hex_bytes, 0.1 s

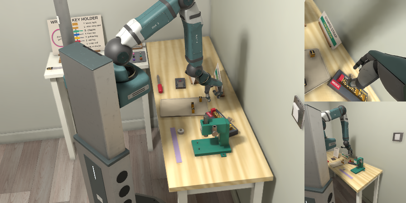R 227 1148 1643, 1 100 0, 91 0 41, 23, tips 15 21 124, 15 73 125, 6 44 74. Base. Camera 1275, -4 57 82, 100 7 0

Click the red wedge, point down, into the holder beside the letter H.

7FF7FF7BD800800800C348008008008008008008007F27FD800800800
